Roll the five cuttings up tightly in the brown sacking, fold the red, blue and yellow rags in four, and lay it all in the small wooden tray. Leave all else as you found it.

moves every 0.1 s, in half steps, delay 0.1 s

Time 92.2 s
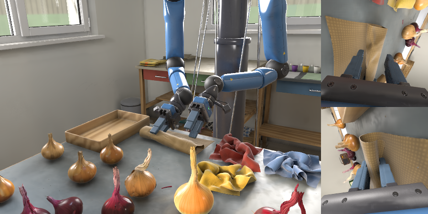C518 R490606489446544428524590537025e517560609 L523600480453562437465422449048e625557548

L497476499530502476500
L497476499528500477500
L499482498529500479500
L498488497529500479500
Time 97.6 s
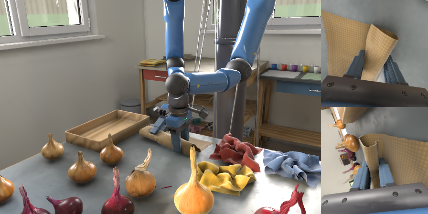C518 R490606489446544428524590536022e517560609 L514610469505600507442509419041e573552515

L499500498500500500497
hold
R499500498500500500497 L500500500500500500497
hold
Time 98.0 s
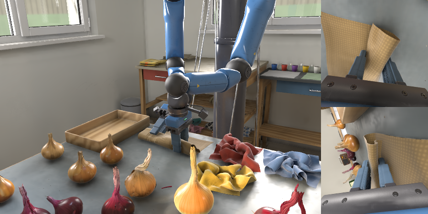C518 R490606489446544428524590537021e517560609 L514610469505600507442509419035e573552515

R500500500 L500498500500500500497
hold
L500500500
hold
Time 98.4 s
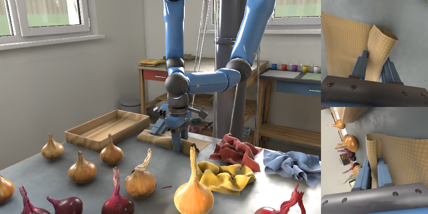C518 R490606489446544428524590537018e517560609 L514610469505600507442509419032e573552515

hold
hold
R499496498500500500509
R499492498500500500518
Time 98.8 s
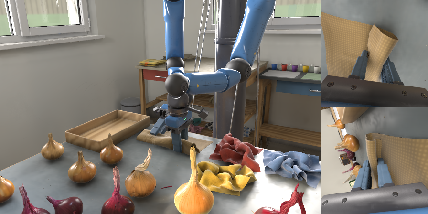C518 R490606489446544428524590537018e517560609 L514610469505600507442509419032e573552515

R499492498
R501494502500500500520
R507494510502500499500
R515494519505500497511
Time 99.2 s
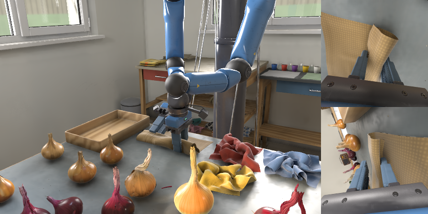C518 R490605489446544428524590537036e517560609 L514610469505600507442509419032e573552515

R521498529505500497500
R527498535505500497500
R524496530505500497500
R517494522507500496506
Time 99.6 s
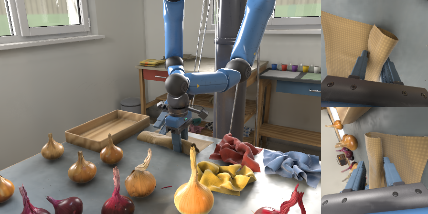C518 R495604496447548430527588540040e516560614 L514610469505600507442509419032e573552515

R508492512514500489500
R502488503524502482505
R499480498528500477500
R499474498528500477504
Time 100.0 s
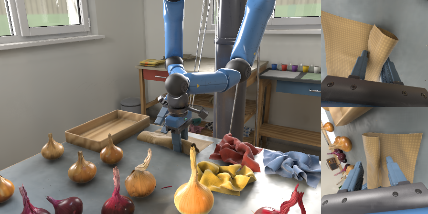C518 R497602498452562438536578551051e516560615 L514610469505600507442509419032e573552515

R501474497529500479500
R501476497529500479504
R498482497528500477500
R498488497528500477503
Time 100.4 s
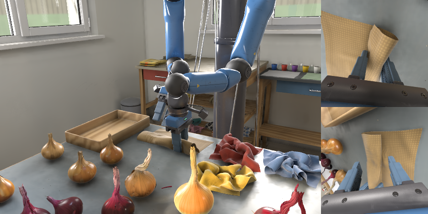C518 R496596498465581454547558566059e517560605 L514610469505600507442509419032e573552515

R497494495529500479500
R496498493529500479500
R492500491529500479500
R489502486527500480505
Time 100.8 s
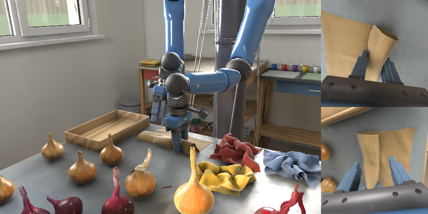C518 R496595496480594474555533577062e516559591 L514610469505600507442509419032e573552515

R486506483526500478500
R485508481526500478500
R483510478527500480500
R484512479526500481500
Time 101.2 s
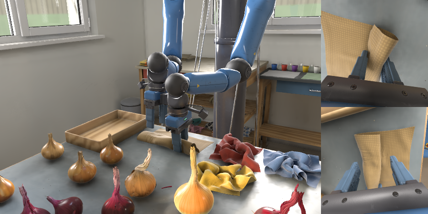C518 R492597492496600494558507581067e511555575 L514610469505600507442509419032e573552515

R490506488516500487500
R495500496505500497503
hold
hold
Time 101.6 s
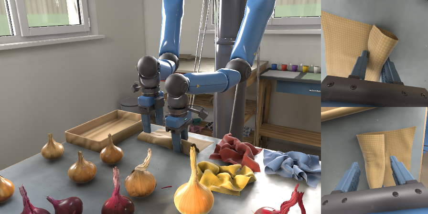C518 R490598490503600505558494581067e507550564 L514610469505600508442509419032e573552515

hold
hold
hold
hold
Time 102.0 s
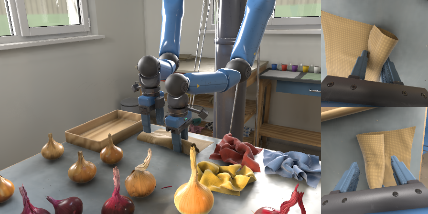C518 R491598490503600504558495581070e508550564 L514610469505600507442509419032e573552515

R501502502
R501514502
R500528500
R500534500
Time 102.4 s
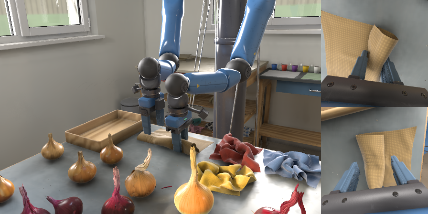C518 R491600490503600504558495581070e508550565 L514610469505600507442509419032e573552515

R500534500
R500534500
R500530500
R500516500
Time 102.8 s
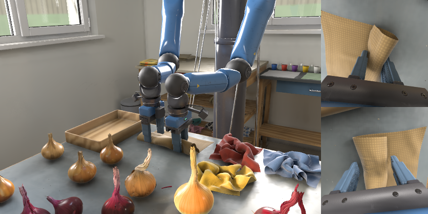C518 R491608490503600504558495581070e508551565 L514610469505600507442509419032e573552515

R500504500
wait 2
R500500500500500500497
R499500498
hold
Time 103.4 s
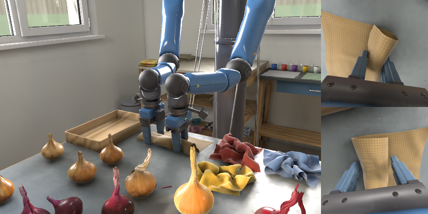C518 R491610490503600504558495581070e508551565 L514610469505600507442509419032e573552515

R498500497502500499497
R498500497
R498500497502500499497
hold
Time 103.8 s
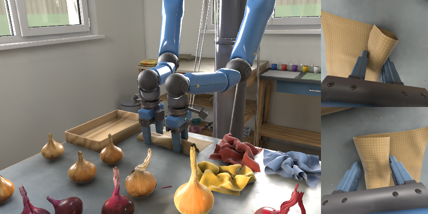C518 R490610489504600505558494581061e507550564 L514610469505600507442509419032e573552515

R498498497500500500497
R498498497
R498500497502500499497
R498500497
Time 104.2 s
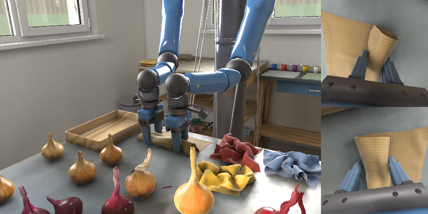C518 R490610489504600506558493581055e507549563 L514610469505600507442509419032e573552515

R498500497501500497497
R497500499
R497500499502502499497
hold
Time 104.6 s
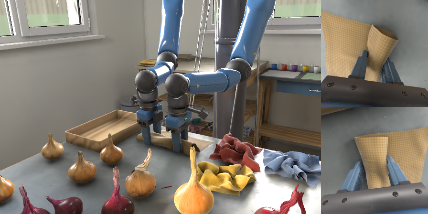C518 R489610488505600507558491581049e506548561 L514610469505600507442509419032e573552515

R499498498500500500497
hold
R500500500500500500497
R500500500
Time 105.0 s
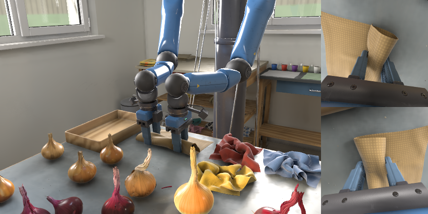C518 R489610488506600507558491581043e506548561 L514610469505600507442509419032e573552515

R500500500500500500497
hold
R500500500500500500497
hold
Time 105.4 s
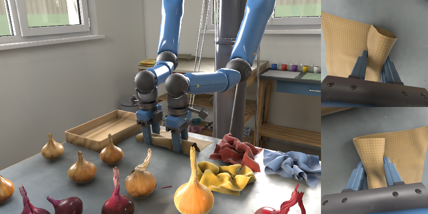C518 R489610488506600507558491581038e506548561 L514610469505600507442509419032e573552515

R500498500498500501497
hold
R501500502500500500497
hold
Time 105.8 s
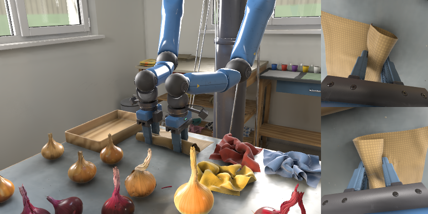C518 R489610488505600507558491581035e506548561 L514610469505600507442509419032e573552515

hold
R500500500500500500497
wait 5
R499500498491500508500 L499498498488500508497
R498500497479500516500 L498498497479500516500
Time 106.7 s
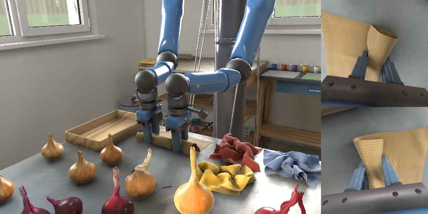C518 R489610488505600507558491581034e506548561 L514610469505600507442509419032e573552515

R500498500474500519500 L499498498476500518500
R500498500475500521500 L499498498474498519500
R499500498477500520500 L499498498474500519500
R498500497476500518497 L498500497476500518497
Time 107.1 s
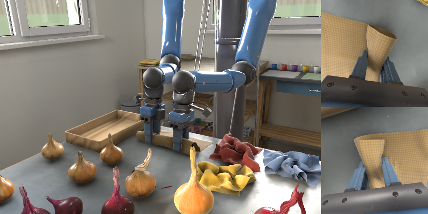C518 R489609487492599490558513581033e510554571 L514609469492599490442487419030e582556523

R498498497474500519497 L498498497477500520500
R499496498474500519500 L499498498475500521497
R500496500476500518500 L499496498474500519500
R497496499477500520497 L499496498474500519500
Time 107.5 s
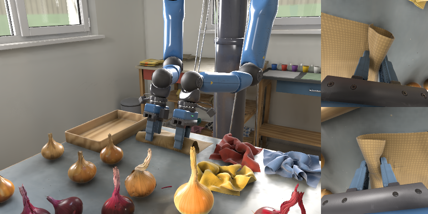C518 R488609487478593471554536576029e514557582 L513609468478593472446464424025e591559531

R499496498477500520500 L499496498476500518500
R499496498474500519497 L500494500476500518500
R500496500474500519500 L500494500475500521500
R500494500476502518500 L500494500475500521500
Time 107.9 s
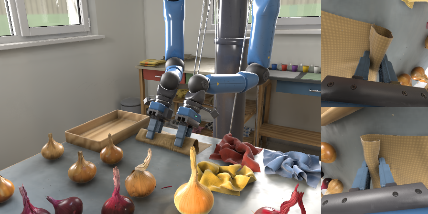C518 R488608486466582455547557567023e516559593 L513608468466582454452443433024e600560538

R500496500481500515500 L500496500481500515500
hold
hold
hold
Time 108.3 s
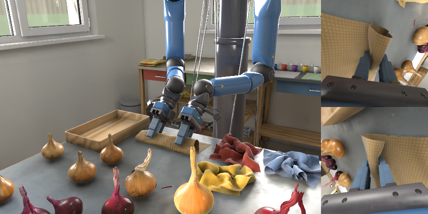C518 R488607486458571444541570559023e517560599 L513607468458572444459430441024e607560541

L500500500
hold
hold
hold
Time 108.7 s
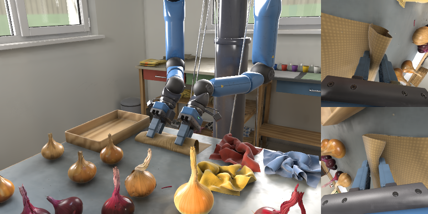C518 R488607486458572444541570559023e517560599 L513607468458572444459430441024e606560541

hold
R499498498500500500507 L499498498500500500506
R497496495500500500513 L497496495500500500512
L498494497
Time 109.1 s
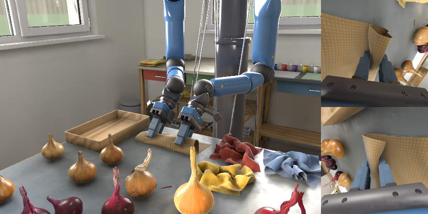C518 R488607486458572444541570559023e517560599 L513607468458572444459430441024e606560541

R500496500 L500494500
R505498508498502501500 L504494507498500501500
R510496515495500503500 L510492515495500503500
R517492522493500504500 L517490522492500505500
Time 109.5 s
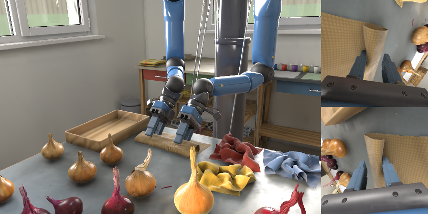C518 R488606486457571444541570558036e517560599 L513606468458571444459430442036e607560542

R521490529492500505500 L523490528493500507500
R521488529493500507500 L523490528493500507500
R518488524493500507497 L518490524492500505497
R513488516490500507500 L513488516492500505500
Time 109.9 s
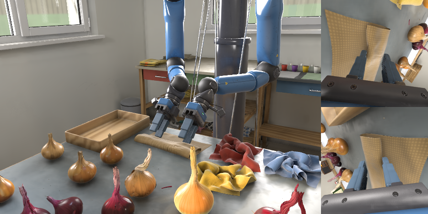C518 R492604492455566440538575554036e517560607 L517604474455566440462425446036e615559546

R509486511488500508500 L508486512489500509500
R507484510489500509500 L507484510488500510497
R505482508489500509497 L505480508488500510500
R505480504488500508500 L505480504489500509497
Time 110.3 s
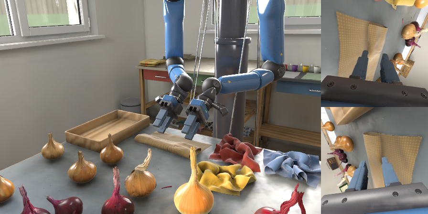C518 R494601495451558435533581548033e517560613 L520601477451558435467419452030e621558548

R502480503488500508497 L504480502488500508500
R501486502493500507500 L501488502493500504497
R500496500498500504497
R500500500500500500500 L500498500500500500497
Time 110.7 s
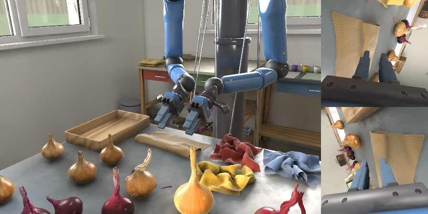C518 R495597496448550431528587541027e516560615 L520597478448550431472414458024e624557548

R500500500500500500497 L500500500
L500500500500500500497
R500500500500500500497
L500500500500500500497
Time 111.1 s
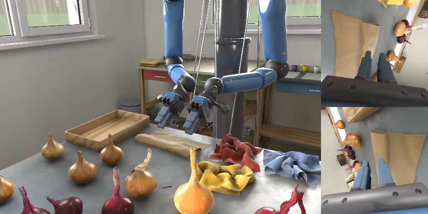C518 R495597496448550431528587541021e516560615 L520597477448550431472414458018e624557548

R500500500500500500497
L500500500500500500497
R500500500500500500497
R497498499506502494508 L498498497507500496511
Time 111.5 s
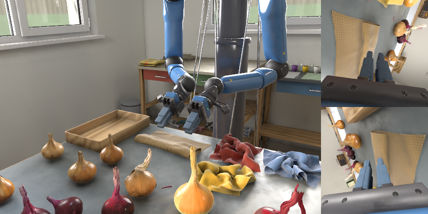C518 R495597496448550431528587541015e516560615 L520597477448550431472414458012e624557548

R494494494517502486500 L496494493516498487500
R493494490526500481523 L493494490524500482523
R492494488526498478500 L491496489527500480500
R493496490526498478529 L492498491526500478528
